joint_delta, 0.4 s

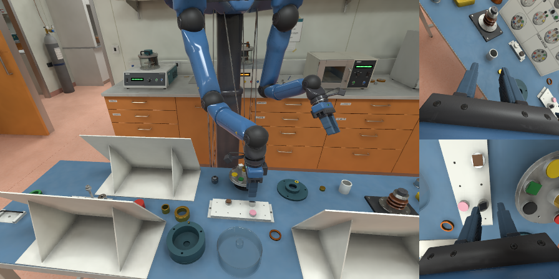R joints -16 28 67 -1 -94 -65, 588 -70 75, 2 -1 -100, -99 15 -2, 31. L joints 15 -18 135 0 -72 -160, 448 314 204, 68 19 -70, 48 -84 24, 40. Torso joints 793. Base. Camera 1147 -290 647, -85 11 -51, 15 99 -3

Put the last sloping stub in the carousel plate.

R504539418507533559500 L500500500500500500500 B500500500
